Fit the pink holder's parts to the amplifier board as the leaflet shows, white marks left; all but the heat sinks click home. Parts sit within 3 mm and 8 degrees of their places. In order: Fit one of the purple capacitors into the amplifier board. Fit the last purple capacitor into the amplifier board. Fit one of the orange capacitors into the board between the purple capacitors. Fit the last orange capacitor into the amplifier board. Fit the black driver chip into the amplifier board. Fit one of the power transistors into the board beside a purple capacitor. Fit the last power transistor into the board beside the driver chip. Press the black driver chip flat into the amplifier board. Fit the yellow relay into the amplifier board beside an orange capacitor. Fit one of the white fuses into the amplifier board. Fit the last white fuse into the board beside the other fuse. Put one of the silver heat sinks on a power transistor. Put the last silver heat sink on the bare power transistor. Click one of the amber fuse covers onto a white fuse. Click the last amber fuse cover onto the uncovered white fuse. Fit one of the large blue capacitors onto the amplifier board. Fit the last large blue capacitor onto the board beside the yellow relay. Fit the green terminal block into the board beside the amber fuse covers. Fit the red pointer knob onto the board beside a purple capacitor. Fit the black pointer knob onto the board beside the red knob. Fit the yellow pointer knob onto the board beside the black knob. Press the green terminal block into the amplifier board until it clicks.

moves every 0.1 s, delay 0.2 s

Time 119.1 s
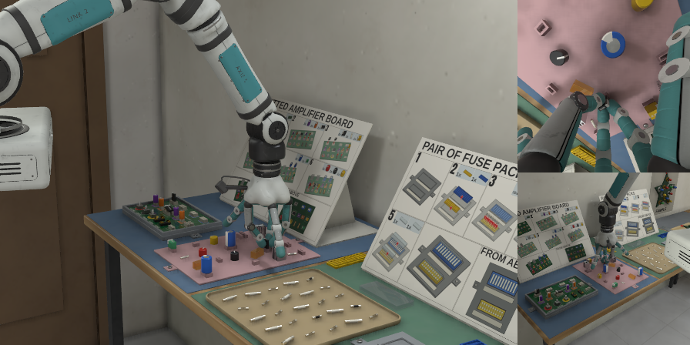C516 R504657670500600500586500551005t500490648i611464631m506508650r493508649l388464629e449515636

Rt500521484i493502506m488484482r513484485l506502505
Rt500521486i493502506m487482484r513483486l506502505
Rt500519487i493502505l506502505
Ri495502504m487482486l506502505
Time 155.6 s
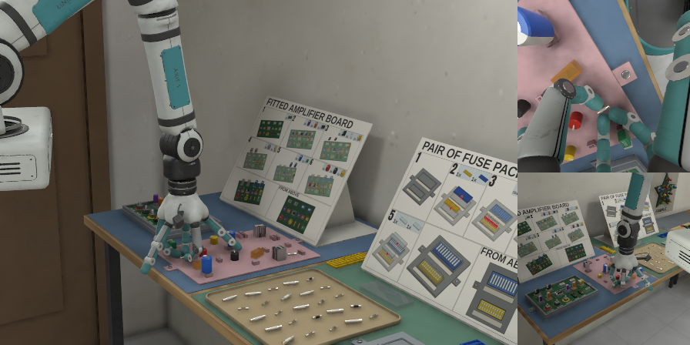C516 R460664660500600500442500582014t500485633i613463629m509512632r491512632l387463629e437503641

Rt500505500m497496500r503497500
R500500499
Rt500505500m497496500r503496500
Rt500505500m497496500r503496500
Rt500505500
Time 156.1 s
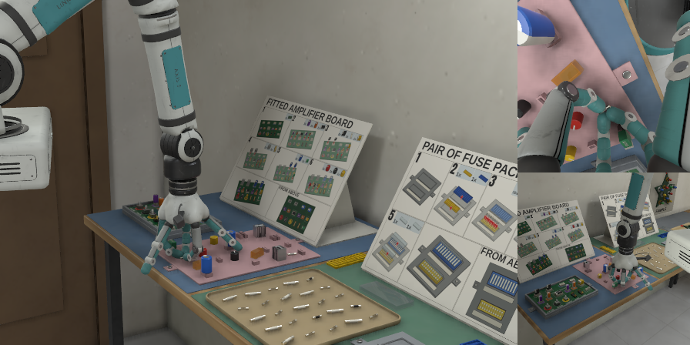C516 R460664660500600500442500582006t500490632i613463629m507509632r493510632l387463629e437503641

Rt500500499i499500501m499500499r501499499
Rt500501498i496502504m498499498r501499498l502501502
Ri495502505l504501503
Rt500501499i494502505m499499499l504501504
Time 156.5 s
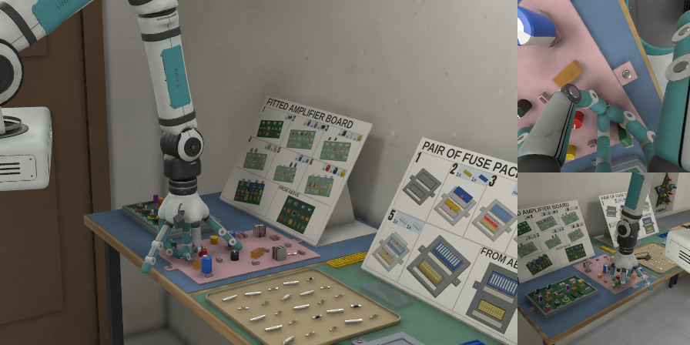C516 R460664660500600500442500582004t500492633i613463629m507508633r493509633l387463629e437503641

R499499499i496501503l504501504
R499496499i498500501l505502504
R500490499i497501502l502501501
R500483499l499500499
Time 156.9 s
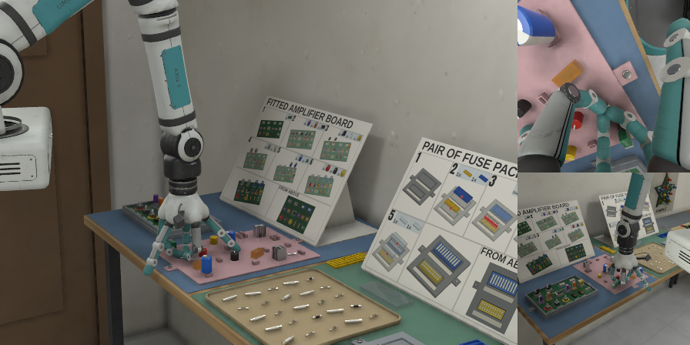C516 R460664660500600500442500582004t500492632i606465635m507508633r493509633l392465633e437503641

R500478499m498499499
R499477500
R497480504
R495485511
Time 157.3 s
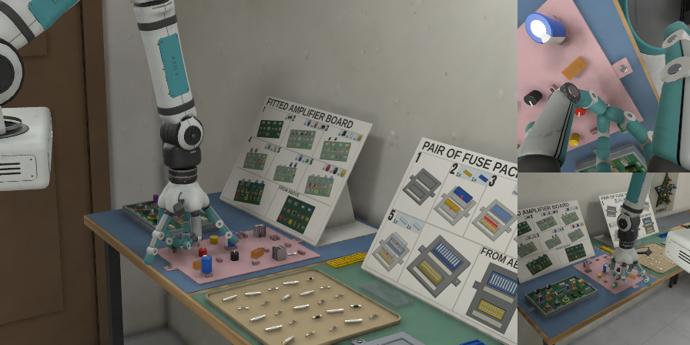C516 R460656660500600500442500582004t500492632i604466636m507508633r493509633l396466637e434498639

R489491527500501501500
R483496543500502501500
R479500555500502500500
R476503561500502500500
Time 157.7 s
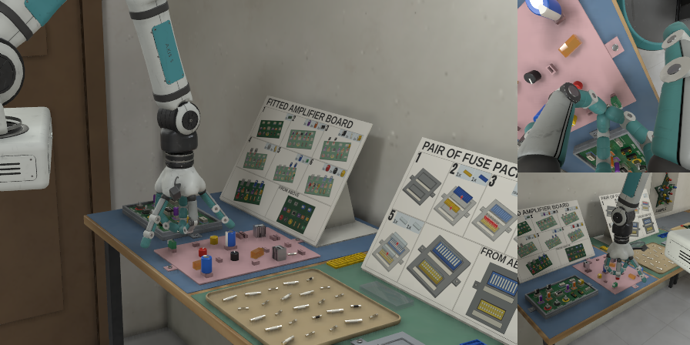C516 R457651669500600500443500582004t500492632i604466636m507508633r493509633l395466636e429494639

R475506563500503500500
R476510562501503500500
R478510556501502500500
R482509547501502501500
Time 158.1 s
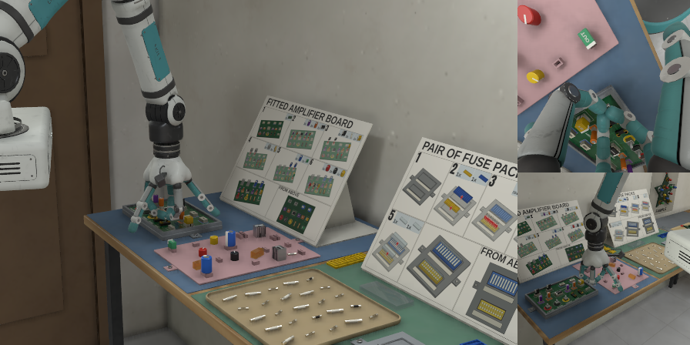C516 R447653695500600499447501585004t500492632i604466636m506508633r493509633l395466636e421500653

R488506530
R494502514
R497500504
hold
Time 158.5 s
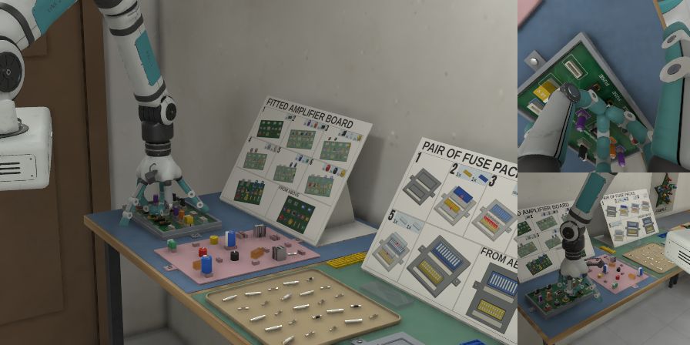C516 R441657713499600499449501586004t500492632i604466636m506508633r493509633l395466636e416509663

R500499499
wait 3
R499500499
R500501499
R500503499
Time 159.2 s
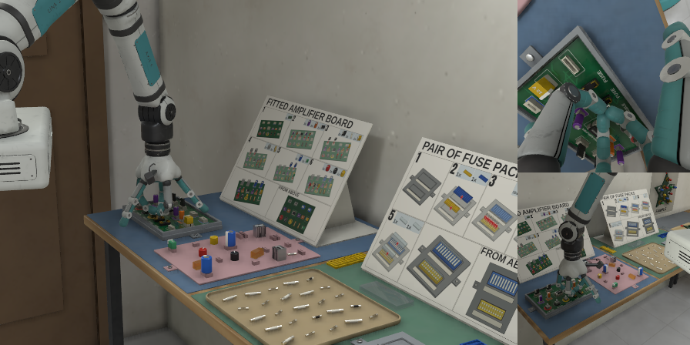C516 R441657714499600500449500586004t500492632i604466636m506508633r493509633l395466636e416509663

R500503499m499499499l498499498
Rr501500500l499500499
Rt500499500m500501500r500501500l499500500
Rr499501500
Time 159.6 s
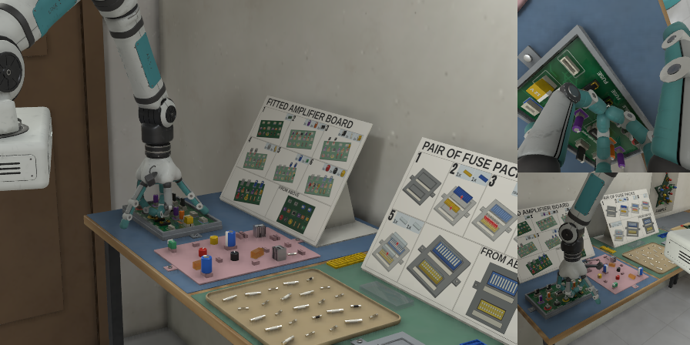C516 R441659714499600500449500586004t500492632i604466636m507508633r493509633l396466637e416511664

R499499499t500498500m501501500
Rt500496500i503499498m501502500r499502500l497499497
Ri506498496m501503500l494498495
Rt500497501i507498495l494498495
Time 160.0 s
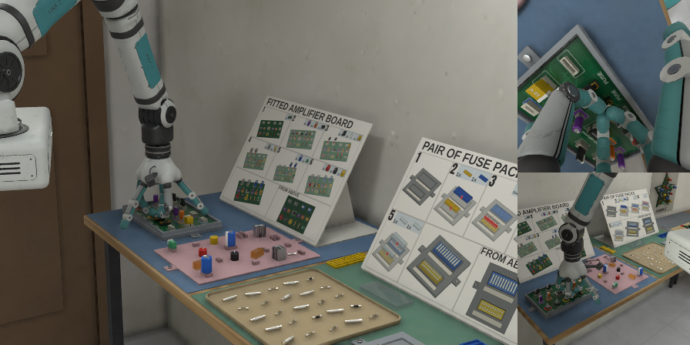C516 R441659714499600500449500586006t500491632i604466636m507509633r492509633l396466637e416511664

Ri505498496l495498495
Ri503499497l497499497
hold
Rl498499498
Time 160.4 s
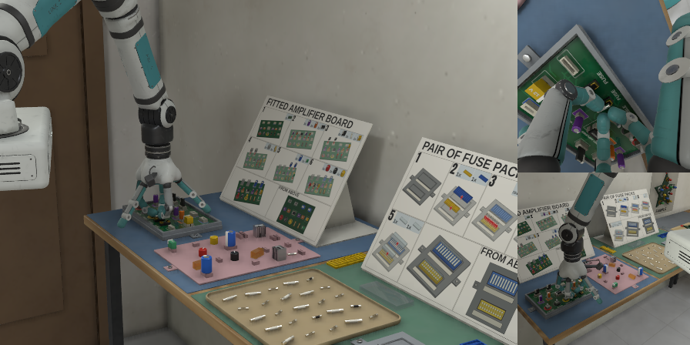C516 R441659714499600500449500586011t500487633i611464631m508511633r491511633l390464632e416511664

hold
Rt500502500i501500499m499498500r502498500
R499499499500501500500t500505500m497495500r503496500
Rt500505500r503496500
Rt500505499m496495499r504496499
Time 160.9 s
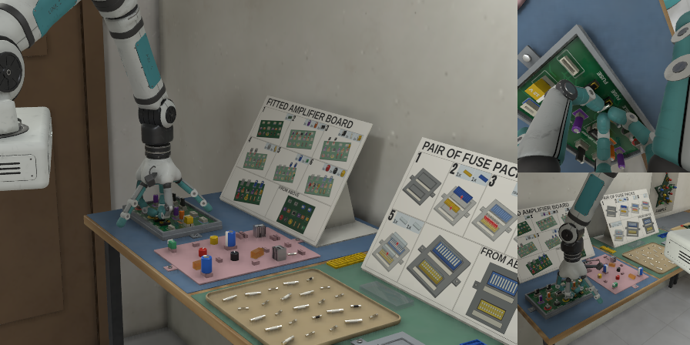C516 R441659714499600500449500586010t500488633i612463629m508511633r492510633l387463629e416511664

Rt500501500m495495501r505495501
R499498498t500501498m498499498r502499498
R499498498t500503497i497501503m497498496r503498496l503501503
Ri494502505l505502504
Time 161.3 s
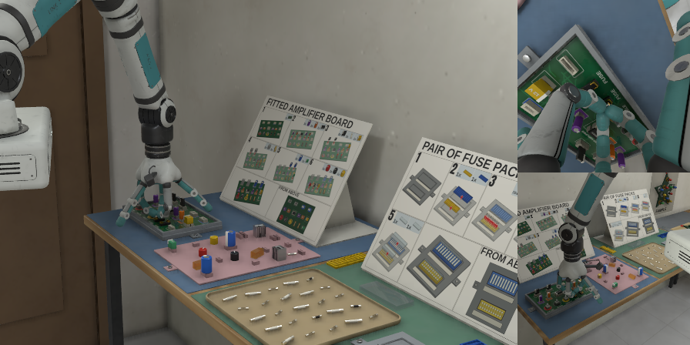C516 R441658714499600500449500586002t500491634i613463629m506506635r494506635l387463629e416511664

R499499499t500504498i494502505l506502505
Ri494502505l506502505
R499500498t500502499m497497498r503498498l503501503
Rt500500499i501500500m499499499r501499499l499500499
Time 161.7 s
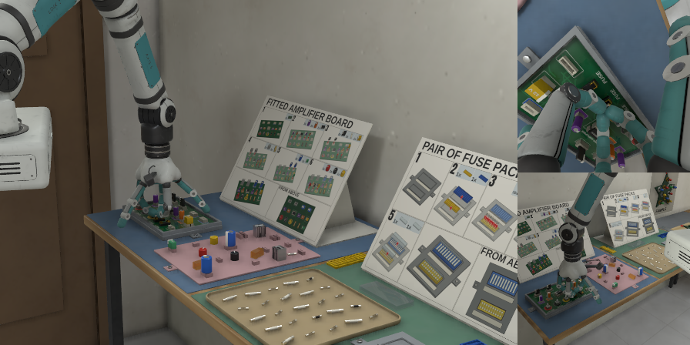C516 R440658714499600500449500586003t500492632i607465634m507508634r493508634l392465633e416510664

R499500499t500499500i503499497m501500500r499500500l497499497
hold
Rt500498500m501501500r499501500
Ri499500500m501502500r499502500
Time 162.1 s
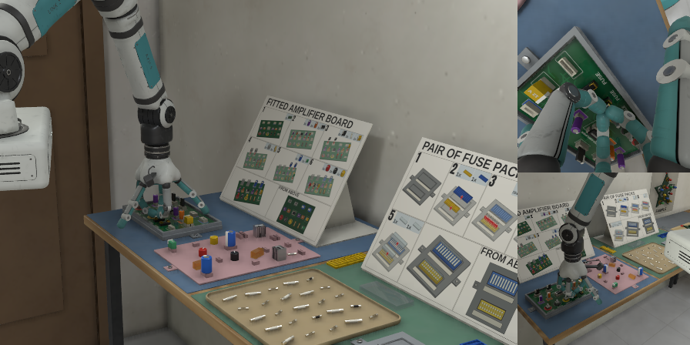C516 R440659714499600500449500586004t500491632i608465634m507507634r493508634l393465633e416510664

Rt500496500i499500500m502504500r498503500
Ri502499498m502504500r499503500l498499499
Rr499503500
Ri506498495
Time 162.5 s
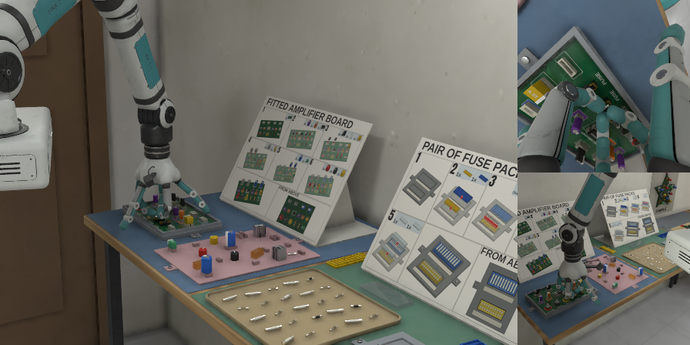C516 R440659714499600500449500586009t500488632i602467639m508510633r491509633l391465632e416511664

Ri506498495
Ri506498495m499500499l499500499
Rr501500499
Ri511497490
Ri510497491l499500499
R500498499
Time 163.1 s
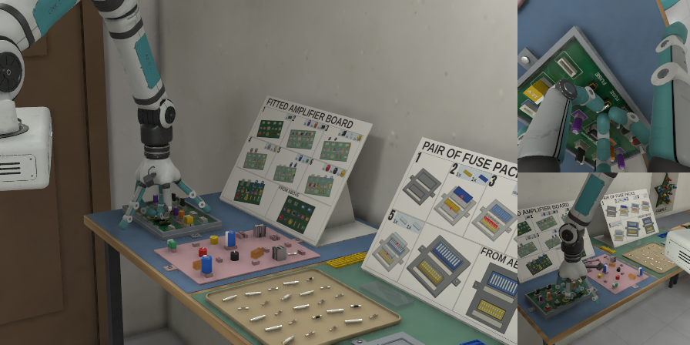C516 R440659714499600500449500586013t500487632i604466637m509512633r491512633l389464630e416511664

R500495499500500499500i504499496l499500499
R499492499t500501500m499499500r501499500
R497494501t500505500i502499498m497496500r503496500
R497497502
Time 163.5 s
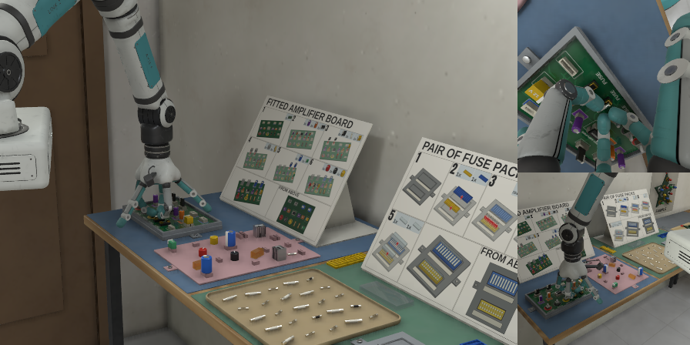C516 R441658714500600500449500586012t500487632i611464631m509512633r492512632l388464630e415510664

R498499502t500505500m497496500r503496500
Rt500505500m496496500r503496500
Rt500504500m496495501r504495501
Rt500500499m498499499r502499499
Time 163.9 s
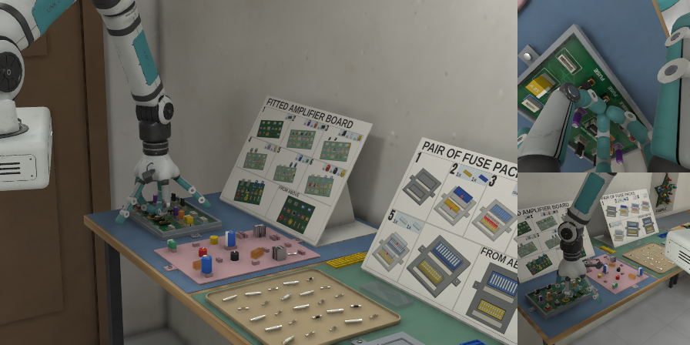C516 R440657715500600500449500586004t500492632i611464631m507508633r493508633l387464629e415509664

Rt500503498i500500499m496497496r504497496l503501503
R499501499i498501502l505501504
R500503499i497501502m496497497l506502505
R500504499i498501501l506502505
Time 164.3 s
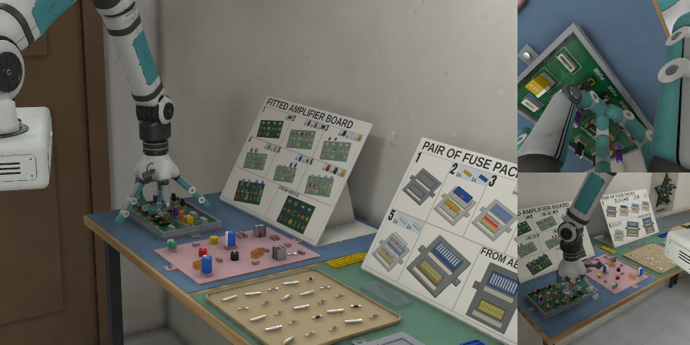C516 R440657715500600500449500586000t500493633i611464631m506506634r493506634l388464629e415509664

R499503499i499500501
R499504498t500503498i495502504m496497496r504497497l504501503
R499504498i494502505l505502504
R499504498i496501503l506502504
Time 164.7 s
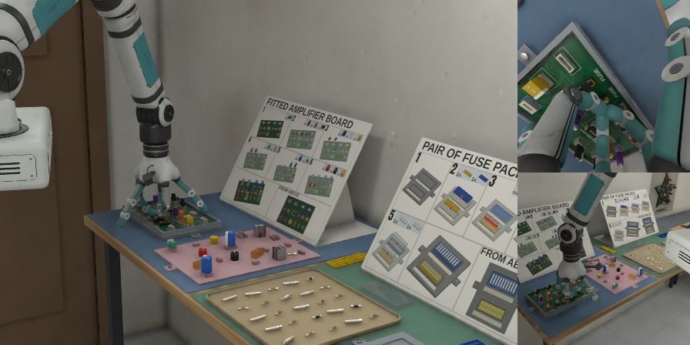C516 R440658715500600500449500586000t500495632i607465634m506506634r494506634l394466635e415510664

R499504499i498501502m496497497
R499504498t500502499l503501502
R499505498i499500500l502500501
Ri502499499m497497497r503498498
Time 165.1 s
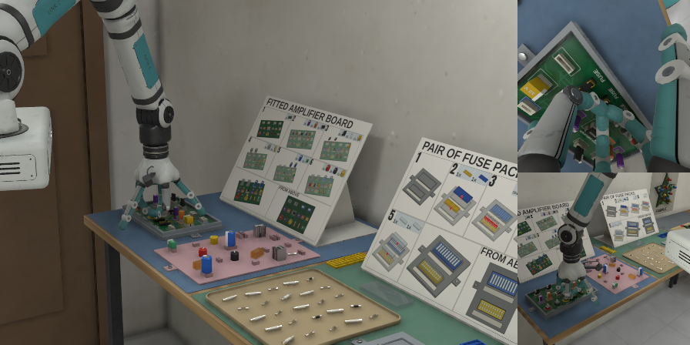C516 R440659715500600500449500586000t500495632i603467638m506506634r494505633l400468639e415511665

R499505498l501500501
hold
R499505498t500501499
Rr503499499
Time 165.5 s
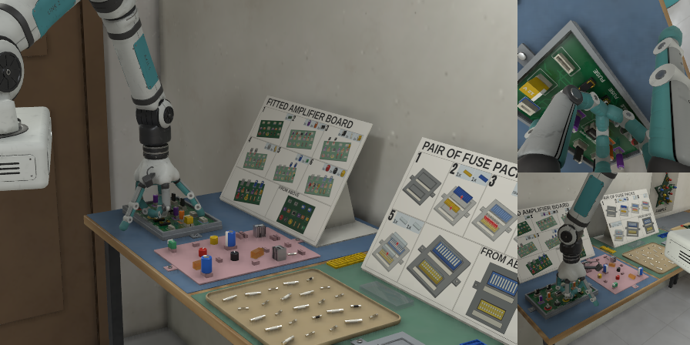C516 R440659715500600500449500586000t500495631i601467639m506506633r494505632l402468640e415511665

hold
R500498499
R501495497
R505491494501500500500i502499498m497497498l500500499
R516484487t500498500i504499497m499500498r501501499l496499497
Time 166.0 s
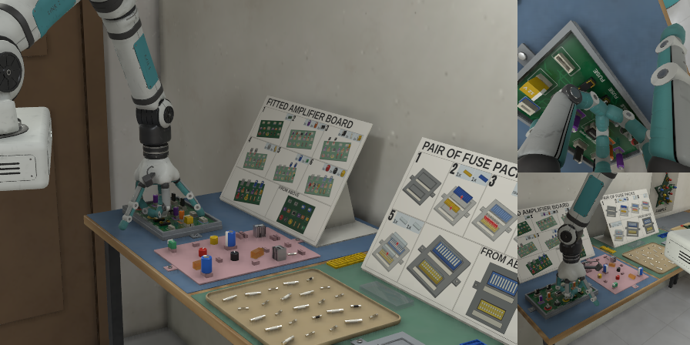C516 R440659715500600500449501586000t500494631i603467638m506506633r494506633l402468641e415511665

R529480480t500492501i508498494m502504499r498506500l489497492
R543486472t500489501i507498494m504507499r496509500l486496489
R553494466i504499497l490497492
R557499464i504499497l494498495
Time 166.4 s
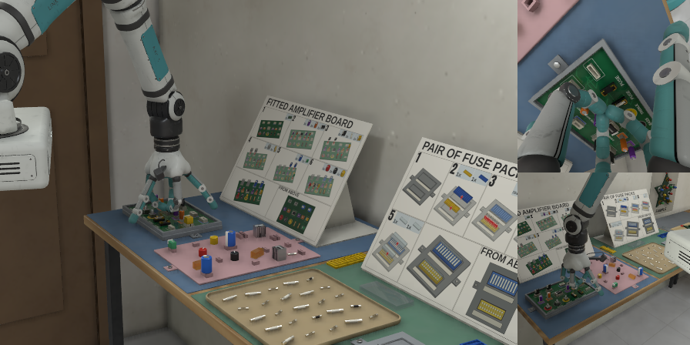C516 R449653709500600501449500586006t500489632i606466635m508508632r493508632l396466636e418506660

R558501464t500499500r499501500
R558502463i504498496
R558503463
R557504463
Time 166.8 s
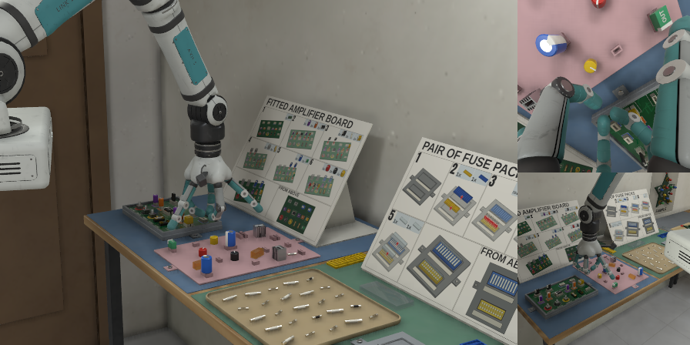C516 R474653693500600501449499586018t500483632i609465633m510512632r490514633l388464629e431507651

R557505463t500501500i504499496m499501500r501499500
R557505463500501499500
R556504464
R547503470
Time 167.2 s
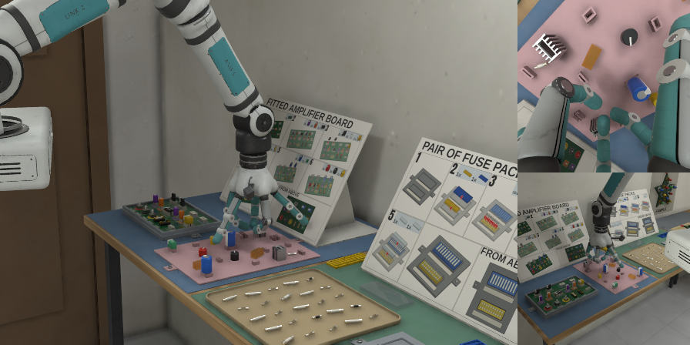C516 R499655677500600501449499586017t500483632i610464632m510513632r490514633l388464629e444513641

R536502477
R520501486
R508499494
R502499498
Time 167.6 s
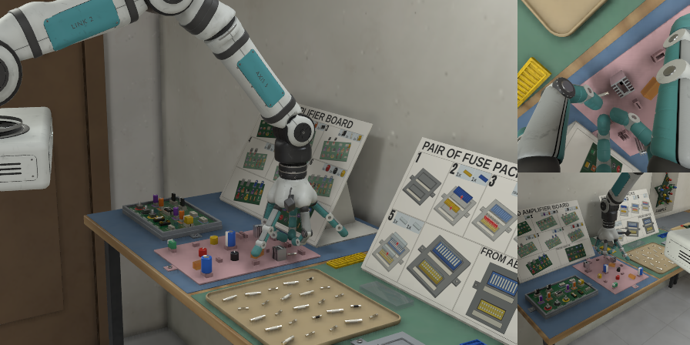C516 R518657665500600501450499587017t500484632i610464632m510513632r490513633l388464629e454521632

hold
R499499499500500500500
hold
R499499499
R496503500
R493507500
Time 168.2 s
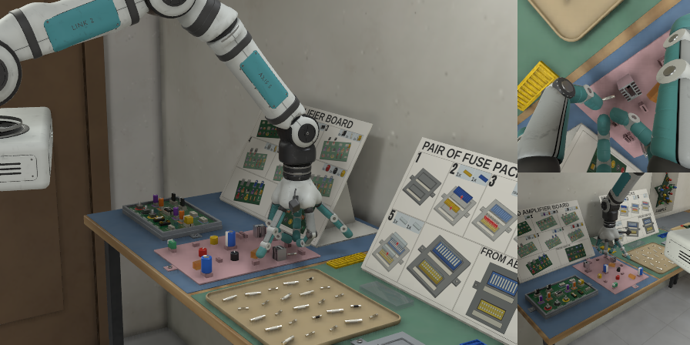C516 R519657664500600500450500587017t500484632i610464632m510513632r490513633l388464629e455522632

R494511500
R497513499
R498511499
R499507499
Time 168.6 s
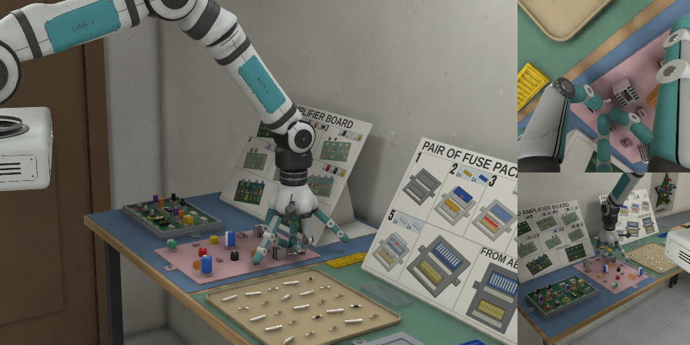C516 R517661664500600500450500587017t500484632i610464632m510513632r490513633l388464629e455523632

hold
hold
hold
R499500498499499500500
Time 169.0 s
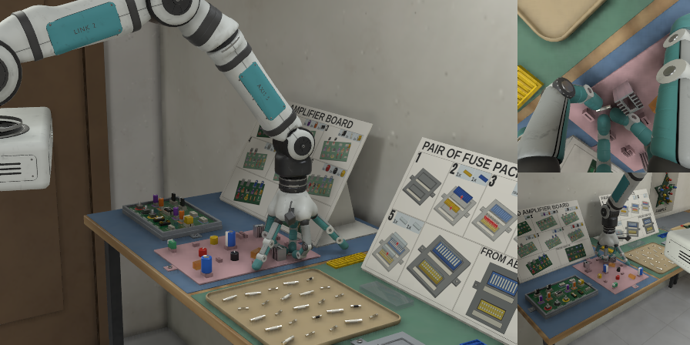C516 R517664664500600500450500587017t500484632i610464632m510513632r491513633l388464629e456526633

R499501498
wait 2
Rt500503500m498498500r502498500
R499501498t500505500m497496500r503496500
hold
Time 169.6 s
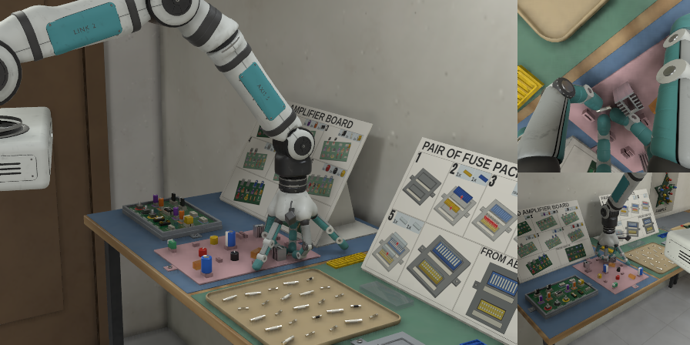C516 R517664664500600500449500586016t500484632i610464632m509513632r491513632l388464629e456526633

R499501499t500504501m498496501r502496501
Rt500504501m498497501r502497501
Rt500504501m497497501r503497501
R499502498t500501500m496496500
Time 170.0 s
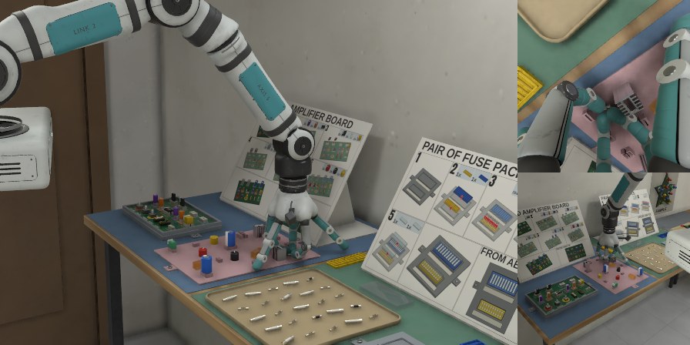C516 R517664664500600500449500586006t500489632i610464632m507509632r493509632l388464629e456526633

Rt500501498i502499498m498499498r502499498l501500501
Ri500500499l504501504
R499501498t500502498i499500500l505502505
R499498498i499500500l504501503
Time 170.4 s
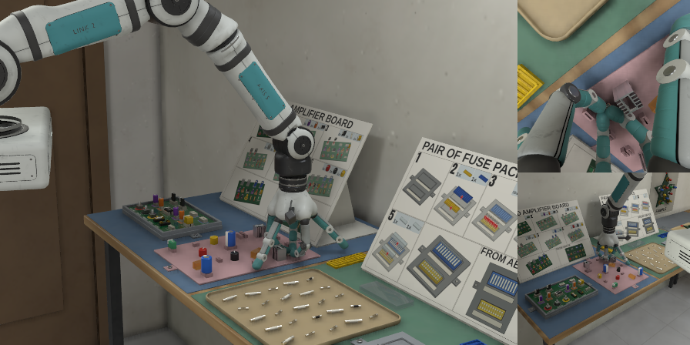C516 R517664665500600500449500586003t500491633i610464632m507507634r494507633l388464629e456526633

R498492498
R496484500501500500500i501500499
R485478505
R472477511
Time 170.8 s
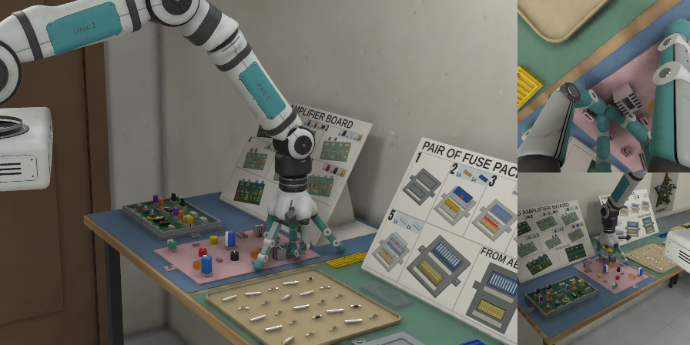C516 R517663664500600499449500586004t500491632i605466636m507508633r493508633l394466635e455525633

R456481520l496499497
R444486526
R438491530
R437496531
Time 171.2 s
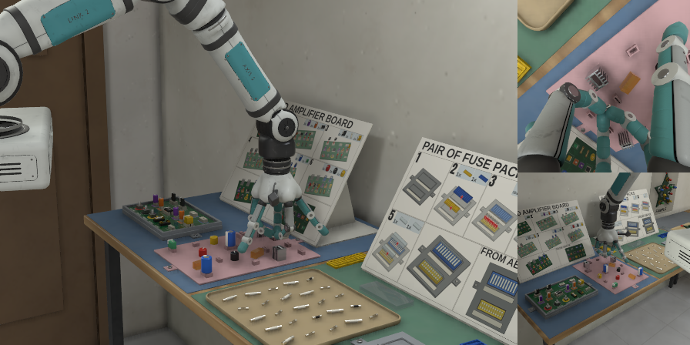C516 R506654670500600500449500586004t500492632i604466637m507508633r493508633l396466637e449514635

R439498532
R440498533t500501500
R442499534
R444500534
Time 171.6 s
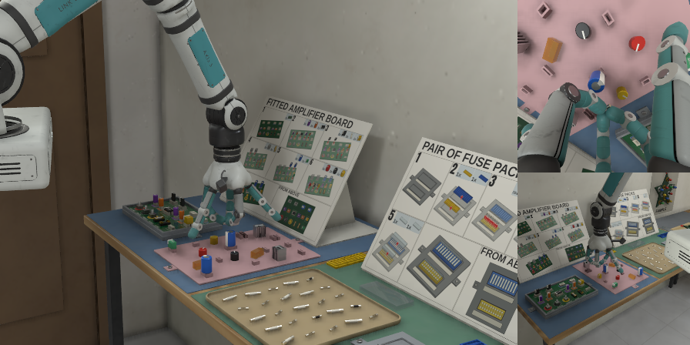C516 R479652684500600500449500586004t500492632i604466637m507508633r493508633l393465634e436505645

R448503533
R453507531501500501500
R466509523
R479509514
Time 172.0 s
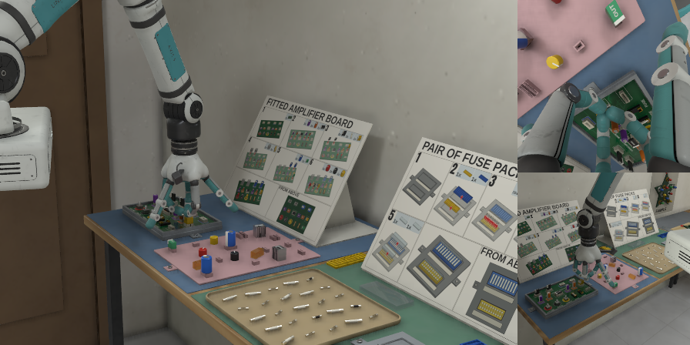C516 R455653699500600500449500586004t500492632i604466637m507508633r493508633l393465634e423504655

R491507506
R497504501
hold
hold
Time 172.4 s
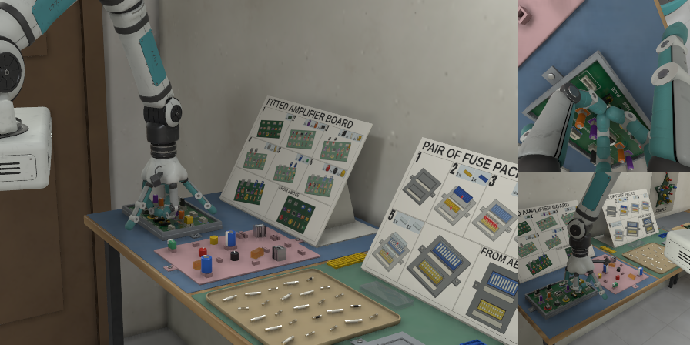C516 R445657707500600500449500586004t500492632i604466637m507508633r493508633l393465634e419507660

hold
R499500498500499500500
R499502498
R499503498
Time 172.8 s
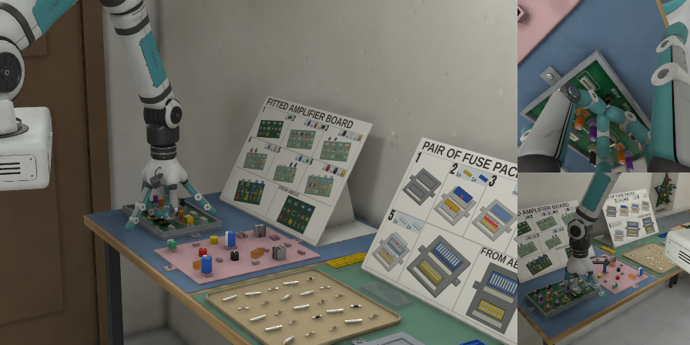C516 R445657707500600501449499586004t500492632i604466637m507508633r493508633l393465634e419507660

R499502499i503499498m499499499r501499499
Ri501500499
Rt500499500i501500500m500501500r500501500
hold
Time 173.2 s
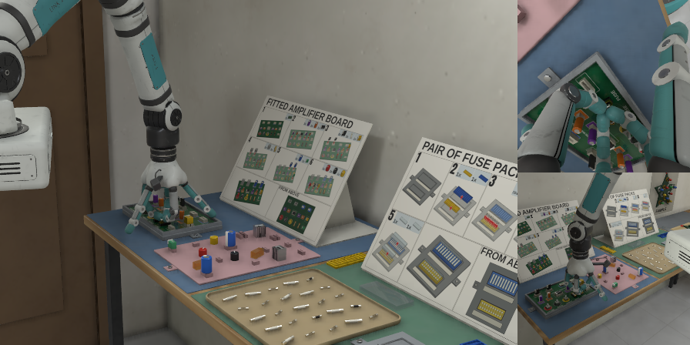C516 R445659707499600500448499586004t500492632i605466636m507508633r493508633l393465634e419508661

Rt500498500i498500501m501501500r499501500
Rt500497500i500499500m501502500r499502500
Rt500496500i505498496m501503500r499503500l497499498
Ri508497493m500502500l496499496
